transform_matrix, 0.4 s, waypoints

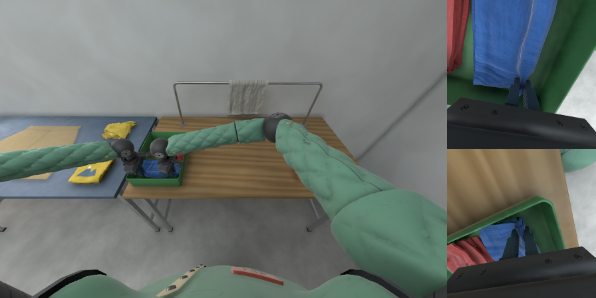R 610 282 46, 5 0 -100, -98 20 -5, 12. L 610 451 44, 5 0 -100, -100 -3 -5, 10. Base. Head 0 46. Camera 144 8 730, 69 0 -73, 0 -100 1
right matrix: -0.198 -0.979 0.050 0.610 -0.980 0.198 -0.001 0.282 -0.009 -0.049 -0.999 0.046; gripper: 0.012
left matrix: 0.030 -0.998 0.053 0.610 -1.000 -0.030 -0.001 0.451 0.003 -0.053 -0.999 0.044; gripper: 0.010
base: 0.000 0.000 0.000
head: 0.000 0.803

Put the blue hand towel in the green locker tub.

right matrix: -0.181 -0.982 0.049 0.602 -0.984 0.181 -0.001 0.279 -0.008 -0.048 -0.999 0.038; gripper: 0.008
left matrix: 0.034 -0.998 0.053 0.603 -0.999 -0.034 -0.001 0.450 0.003 -0.053 -0.999 0.036; gripper: 0.007
